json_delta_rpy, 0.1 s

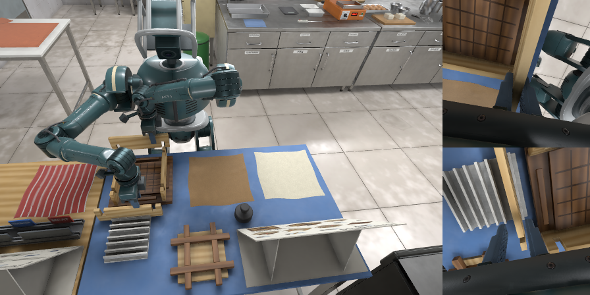R 466 -144 120, 0 -1 -100, -100 1 0, 29. L 210 -97 159, 0 1 -100, -100 0 0, 12. Base. Camera 940 58 862, -68 12 -72, 13 99 4

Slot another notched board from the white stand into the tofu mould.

{"right": {"position": {"x": -0.2, "y": 0.3, "z": -8.8}}, "left": {"position": {"x": 1.0, "y": -0.7, "z": -3.0}, "rotation": {"roll": -0.5, "pitch": 0.0, "yaw": -0.2}, "grip": 0.00}}
